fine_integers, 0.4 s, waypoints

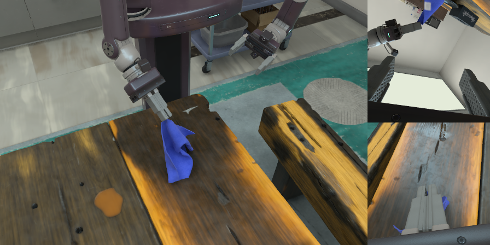R 454 -244 232, 72 28 -64, 35 -94 -1, 3. L 362 71 257, 42 -91 -7, 87 42 -27, 94. Camera 1054 -474 865, -63 30 -72, 43 90 0
45385,-24359,23197,-26669,-4839,-12462,274,36186,7059,25676,7398,15904,-10612,9400

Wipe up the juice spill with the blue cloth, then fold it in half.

47241,-34641,25313,-27246,-3389,-12826,2,36186,7014,25675,7402,15904,-10598,9400
